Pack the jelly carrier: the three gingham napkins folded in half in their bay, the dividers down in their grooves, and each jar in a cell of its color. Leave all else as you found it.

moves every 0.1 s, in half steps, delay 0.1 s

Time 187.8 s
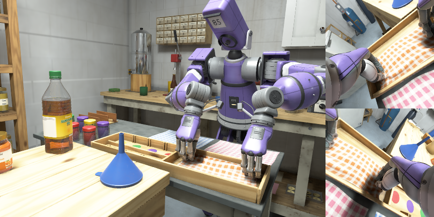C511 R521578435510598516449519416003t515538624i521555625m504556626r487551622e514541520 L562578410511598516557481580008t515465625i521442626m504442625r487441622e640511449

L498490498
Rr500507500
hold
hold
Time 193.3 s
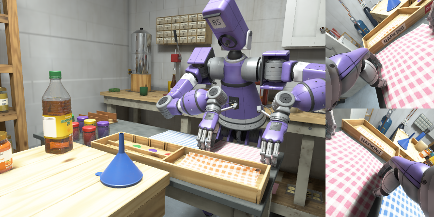C511 R546583473500600500448500414041t514516625i521572625m504573626r488572622e503556542 L590583442500600500558500582038t515480625i521428626m504425626r487427622e677511464

R502504502t501503499i500499500m500499500r500494500 L505504506t500496500m500506500r500503500
R502504504t501508498i500497499m500498499r500492500 Lt500496499i500503499m500503499r500507500
R503502506t501511498i500496499m500498499 L505504506t501491498i500505499m500504499r500506500
R503502506t501509499 L505504506t501491498i500506499m500505499r500506500
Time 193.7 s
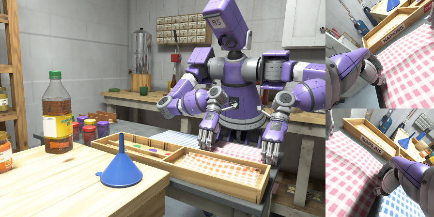C511 R546583474500600500448500414033t515521624i521568625m504570625r488566622e503556542 L591583442500600500558500582029t515475625i521433625m504429626r487433622e677511464

R502502504i500497500m500497500 L505502506m500504499
R502502504t500503500i500497500m500498500r500499500 L504502504
R505502506i500496500m500497500r500498500 L504502504t500499500m500503500r500502500
Rt500503500i500495499m500497500r500497500 L502502504t500502500m500502500
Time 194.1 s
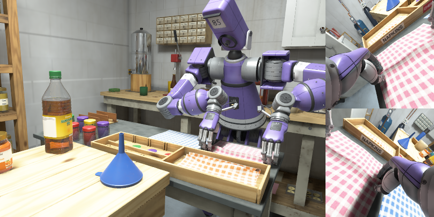C511 R546583474500600500448500414023t516529623i521566625m504567625r488564622e504556543 L591583443500600500558500582017t516467623i521438624m504432625r487438622e678511465

Rm500497500 Lr500502500
Rt500501500r500497500 Lt499507501i500494501m500499500r500493500
Rt500499500i500497500 Li500494501
Ri500497500m500499500 Lt500501502i500500501m500502501r500504500
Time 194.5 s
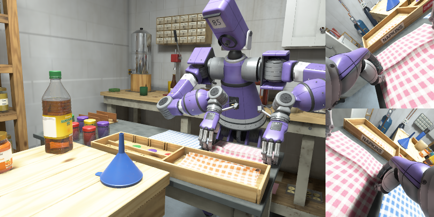C511 R547583475500600500448500414018t516531623i521564624m504564624r488560622e504557543 L592583444500600500558500582022t515471623i521436625m504432625r487436622e678511465

R500500500t500505499i500494499m500497500r500499500 Lt500497501i500503501m500504501r500505500
Rt500510497i500491498m500496499 L500500500t500495500r500506500
Rt500511497m500496499r500499500 L500502500t500493500i500505500m500506500r500506500
Rt500508498i499494499m500497499r500498500 Lt500494500i500506500m500507500
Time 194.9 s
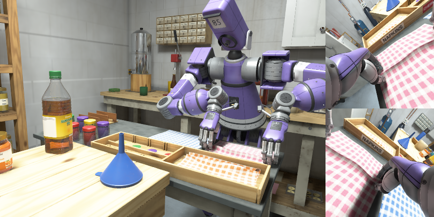C511 R547583475500600501448501414008t516536622i521558624m504561624r488559622e504557543 L592583444500600500558500582019t515470624i521438626m504434626r487439622e678511465

Rm500497500r500497500 Li500506500m500507499r500506500
Rt501504500i500496499 Lt500495500i500506500m500502499r500506499
Ri500496499m500497500r500497500 Lt500494500i500507500r500506500
Rt501505499i500495499m500497500 Li500507499r500506500
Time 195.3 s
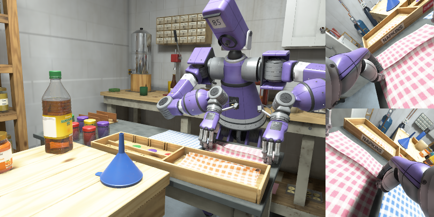C511 R547583475500600501448501414001t516540621i521555624m504558624r488556622e504557543 L591583444500600500558500582008t515464625i521444626m504439625r487447622e678511465

Ri500494499r500497500 Lt500494500i500509498r500505500
Rt500506498m500497499 Lt500493499
Ri500493498m500497499r500497500 Lt500492499i500504499
Rt500507498m500496499 Lt500493498i499507498m500502500r500498500
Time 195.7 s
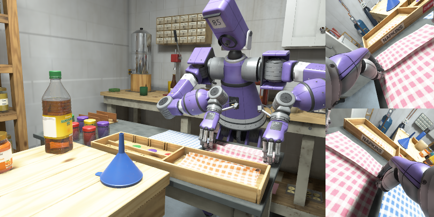C511 R547583475500600501448501414000t516540622i521555625m504556624r488553622e504557543 L592583444500600500557500582003t515461626i522447626m504438625r487453622e678511465

Rt500508498 Lt501487495i499510496m500504499
Ri499493497r500499500 Lt502481492i498514494m500506498
Ri499492497r500499500
Rt501509497m501496499 Li498514495
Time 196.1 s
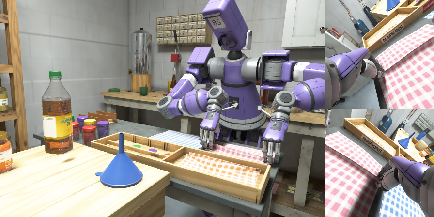C511 R547583475500600501448501414000t516540622i521555625m504555624r488551622e504557543 L592583444500600500558500582000t515459625i521447626m504442624r487451622e678511465

Rr500499500
Ri499491497
Rr500499500
hold
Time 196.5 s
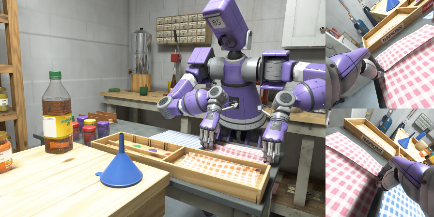C511 R547583475500600501448501414000t516540622i521555625m504554625r488549622e504557543 L591583444500600500558500582000t515458625i521447626m504444623r487451622e678511465

Rm500496498
Rr500499500
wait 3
R500498500 L502498500
R500492500 L502492500
R500486498 L500486500
R498482500t501510497i500491497 L500480500
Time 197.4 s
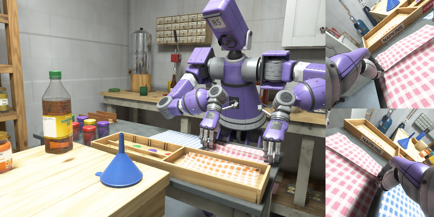C511 R547581475500600501448501414000t516540622i521555625m504553624r488549622e504556542 L592581444500600500558500582000t515458625i521447626m504444623r487451622e679511465

R498480500 L500478500
R500478500 L500478500
R500478498i499490496 L500478500
R500478500t500510496r500499500 L502480500
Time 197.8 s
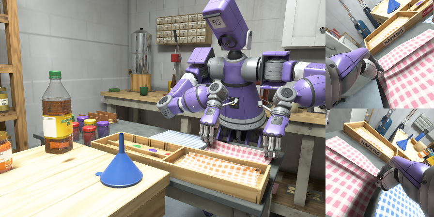C511 R546577475500600501448501414000t516540623i522555626m504553624r488549622e504555540 L592577444500600500558500582000t515458625i521447626m504444623r487451622e680510466

R500480500 L500480500
R500480500 L500480500
R500484498 L500482500
R500488500498500500500 L500488500
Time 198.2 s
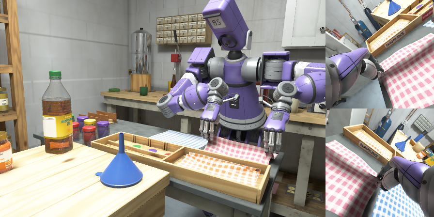C511 R546573475500600501448501414000t516540623i522554625m504553624r488548622e504554539 L592573444500600500558500582000t515458625i521447626m504444623r487451622e681509467

R500494500 L500494500
hold
hold
hold
R500488500 L500490500
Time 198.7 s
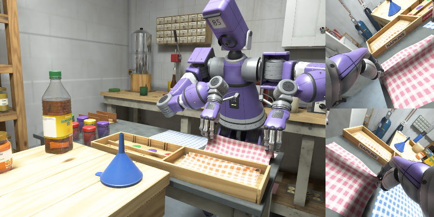C511 R546572474500600500448500414000t516540623i522554625m504553624r488548622e504553538 L592572444500600500558500582000t515458625i521447626m504444623r487451622e681509467

R500476500498500502500e497486490 L500478500498500502500
R500462500e496480484 L500462500496500502500
R500456500496500502500e494474481 L500454500496500502500
R498448498496500502500e481452474 L500448500496500502500
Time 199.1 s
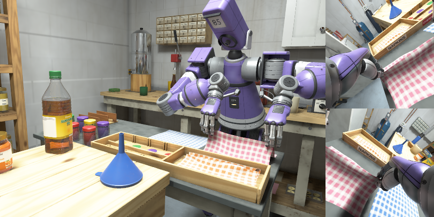C511 R546565474499600498448498414000t516540623i522554625m504553624r488548622e503550535 L592565444499600498558502582000t514458625i521447626m504444623r487451622e682507468

R496446498496500502500e471432471 L500446498496500502500
R496444496496500502500e469422471 L498444498494500503500
R495442494494500503500e473424475 L498442496494500505500
R495438491493500505500e481428478 L495440493494500505500
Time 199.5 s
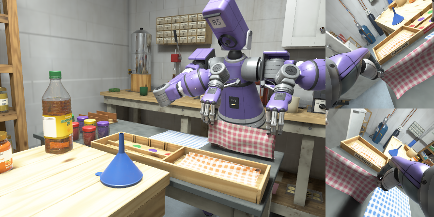C511 R545554474497600494448494415000t516540623i522554625m504553624r488548622e497535530 L591554444496600495557506582000t514458625i521447626m504444623r487451622e683505469

R490434487493500505500e484430482 L492436487493500505500
R488440483493500505500e484434488 L488440481491500505500
R484452480493500505500e485438494 L483452478491500507500
R476460468491500505500e480434502 L476460467491500507500
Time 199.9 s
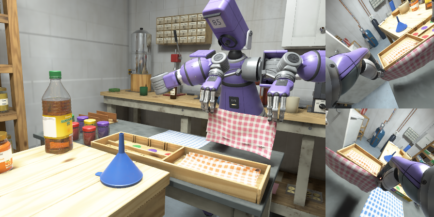C511 R543542470493599489449487415000t516540623i522554625m504553624r488548622e494521527 L589542440492599489557514581000t514458625i521447626m504444623r487451622e683503469

R469468455489500507500e477430509 L467468455491500507500
R457474442487500508500e479438512 L457474442489500507500
R448478433487500508500e485462512 L450480433487500510500
R446486430489500505500e491488509 L448488429489500509500
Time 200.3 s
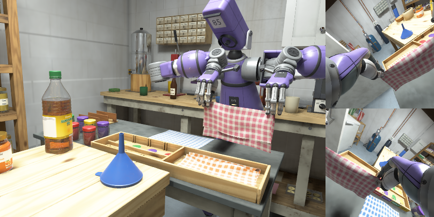C511 R535536459488597481450477417000t516540623i522554625m504553624r488548622e490510529 L581536428487597482556523580000t514458625i521447626m504444623r487451622e676501463

R448492431489500505500e495498507 L450494431489500507500
R448498431491500505500e498502502 L450498431491500507500
R450502433491500505500e500504500 L450500435493500505500
R450502435493500505500e502506498 L453502437493500505500
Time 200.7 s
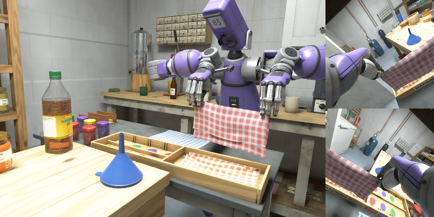C511 R524535444485596475450471418000t516540623i522554625m504553624r488548622e490509529 L570535414483596476555529578000t514459625i521447626m504444623r487451622e667501457

R450502435493500505500e506506495 L452502435493500505500
R451504437493500505500e507506493 L453502437493500505500
R453504437493498505500e511504489 L453502437493500505500
R455504437493498505500e513506486 L455504437493500505500
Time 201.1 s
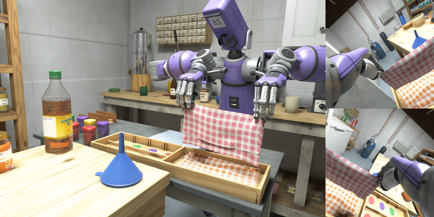C511 R514535431482594471451465420000t516540623i522554625m504553624r488548622e492510527 L560535401480594472554535577000t514459625i521447626m504444623r487451622e656501453

R457502437492500503500e518500480 L457504437494500505500
R457504437494500503500 L459504438494500505500
R459504438494500503500 L461504440
R461508440 L461506440496500502500e445498490
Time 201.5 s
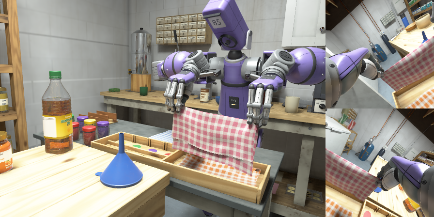C511 R506536418480592467452462421000t516540623i522554625m504553624r488548622e496509523 L552536388478592469554538575000t514459625i521447626m504444623r487451622e646502450

R463510444496500502500 L461508442496500502500
R471508455 L470506453
R480508470 L480506470
R490504483 L490500483
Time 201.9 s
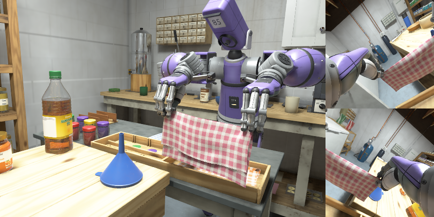C511 R499537408479592466452460422000t516540623i522554625m504553624r488548622e502510518 L545537378477592468553540575000t514459625i521447626m504444623r487451622e636502448

R497502494498500502500 L497500494498498502500
hold
hold
hold
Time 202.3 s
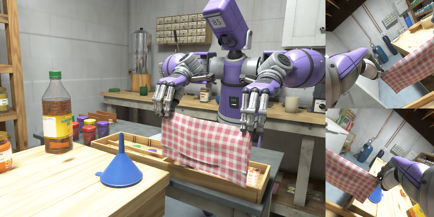C511 R499537408479591465453459422000t516540623i522554625m504553624r488548622e503510517 L545537378476591467552541575000t514459625i521447626m504444623r487451622e635503448

hold
hold
hold
hold
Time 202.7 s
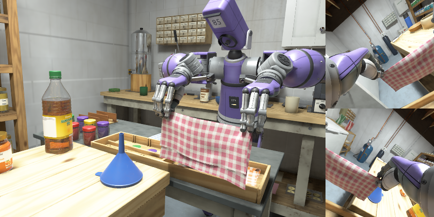C511 R499537408479591465453459422000t516540623i522554625m504553624r488548622e503510517 L545537378476591467552541575000t514459625i521447626m504444623r487451622e635503448

hold
hold
hold
hold
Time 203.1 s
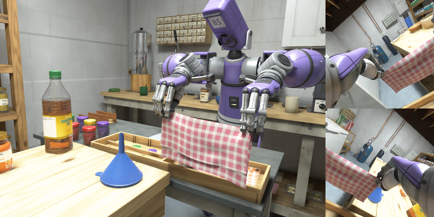C511 R499537408479591465453459422000t516540623i522554625m504553624r488548622e503510517 L545537378476591467552541575000t514459625i521447626m504444623r487451622e635503448

hold
R500502500 L500502500
R498510500 L500510500
R498520498 L498520498
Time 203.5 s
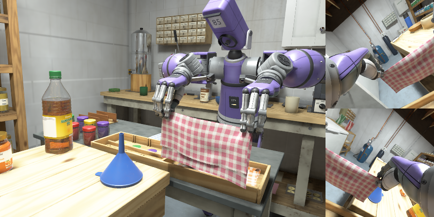C511 R499538408479591465453459422000t516540623i522554625m504553624r488548622e503510517 L545538378476591467552541575000t514459625i521447626m504444623r487451622e635503448

R498530498 L498532498
R500538500 L500538498
R500540500 L500538500
R500536500 L500534500
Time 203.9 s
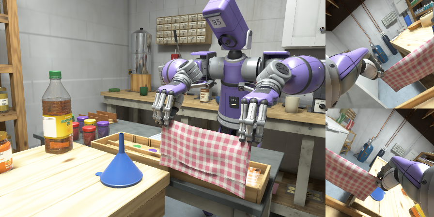C511 R499545408479591465453459422000t516540623i522554625m504553624r488548622e503514517 L545545377476591467552541575000t514459625i521447626m504444623r487451622e635507448

R500532500 L500532500
R500528502e498508502 L502530502
R505526507 L505526507
R510522515 L512522515
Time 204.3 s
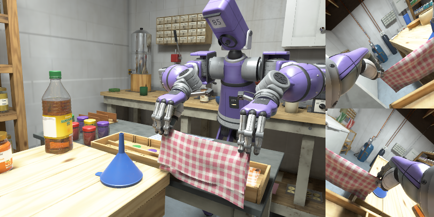C511 R499551408478591465453459422000t516540623i522554625m504553624r488548622e503517518 L545551378476591467552541575000t514459625i521447626m504444623r487451622e635510448

R515518524 L517518522e527502503
R520518530 L520518530
R522518534 L522518534
R522520534 L522518534
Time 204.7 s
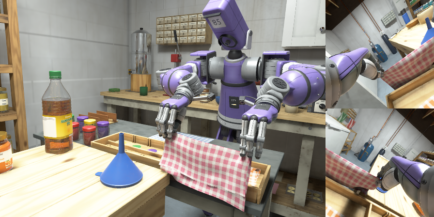C511 R503555414479591465453459422000t516540623i522554625m504553624r488548622e499520522 L549555384476591467552541575000t514459625i521447626m504444623r487451622e641511449

R520518530 L520518530
R517518526502500498500 L519520526502500498500
R517522526 L517522524
R517520524 L517520524
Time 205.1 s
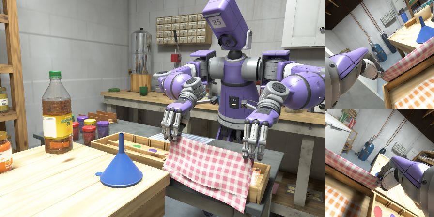C511 R507559420479592466452460422000t516540623i522554625m504553624r488548622e497523525 L552559389477592467553540575000t514459625i521447626m504444623r487451622e646514450

R517522526502500500500e491506509 L517520526502500498500
R517520524504500498500 L519518526
R517518524 L517520526502502498500
R517520526 L517520524504502500500
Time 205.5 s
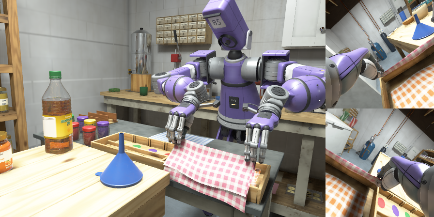C511 R510563425480592467452461421000t516540623i522554625m504553624r488548622e495525527 L556563395478592468553539575000t514459625i521447626m504444623r487451622e651515452

R517520526504500500500 L517518524504500500500
R517518526504500498500 L517518524504500498500e517498504
R517516526504500498500 L517518526e515496504
R517516526504500498500 L517516526504500498500
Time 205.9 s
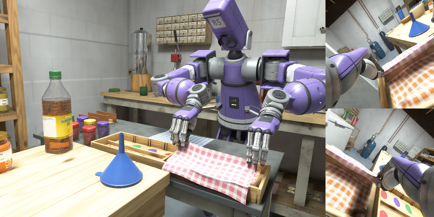C511 R514567431481593469452464420000t516540623i522554625m504553624r488548622e494528530 L560567400479593470554536576000t514459625i521447626m504444623r487451622e655516453

R517516526506500497500 L519516526504500498500
R519518526506500497500 L517518526506500495500
R517516526506500497500 L519516528
R517514526504500498500 L517514526504500498500
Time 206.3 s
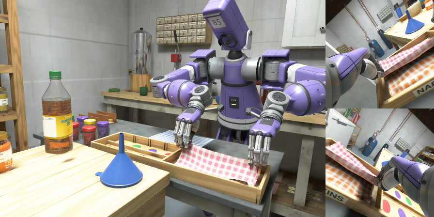C511 R517570436483594472451467419000t516540623i522554625m504553624r488548622e493529532 L563570406481594473555533577000t514459625i521447626m504444623r487451622e658516454

R514512520504500498500 L514512520504500498500
R510508515 L510510515
R505504507e496496500 L505504507
hold
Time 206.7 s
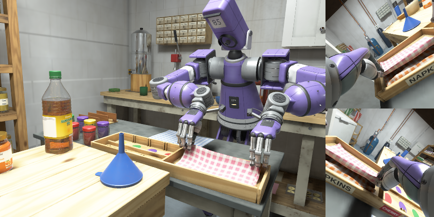C511 R520572440484595473451469419000t516540623i522554625m504553624r488548622e493530533 L566572410482595475555531578000t514459625i521447626m504444623r487451622e660517455

R500500500
L500500500
Rm500496499
Rt500506498i499495497m500499499r500504500 L500500500502500498500t502489496i500508497m500499501r500497500
R500498500502500498500t499498500i499502499m500505500r500508500 L500498502504500498500t501501499i500498499m500496502r500491500
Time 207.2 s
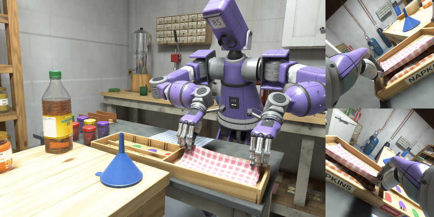C511 R520572440484595474451469419000t516540623i522554625m504553625r488548622e492530532 L566572410482595475555531578000t514459625i521447626m504444623r487451622e660517455

R500498502504500498500t499492502i499507500m500509501r500513500 L500498502504500498500t501509500i500490500m500494502r500488500
R500496502506500497500t499490502i499508501m500509501r500509500 L502498502504500498500t501509499i499488500r501491500
R500496500506500497500i500507501r500508500 L500496500506500497500t501509499i500486499r500494500
R502494498506500495500i500503500m500502500 L500494498506500495500t500504500i500495499r500497500
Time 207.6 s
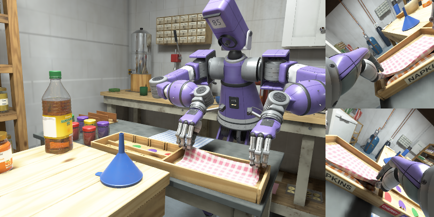C511 R520571440485596476450472418014t515533624i521561625m504562626r488560622e492529532 L566571410484596477555528578013t515467624i521439626m504438626r488439622e660516455

R500492498507500495500t500499500 L498492498506500495500i500500499
R498488498507500495500 L498490498507500493500
R498488496507500495500 L498486496509500493500
R497486494509500493500 L497484494509500493500
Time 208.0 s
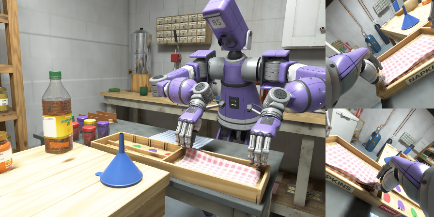C511 R520570440488598481449478417017t515531624i521563625m504563626r488563622e493527531 L566570410488598482556522580017t515469624i521437625m504438626r487437622e658514454

R495482493513500492500 L495484493511500493500
R495478489515500492500 L491480491515500490500e473476489
R494474483517500490500 L484472488517500488500e462472486
R494472479517500488500 L482470486517500488500e460470486
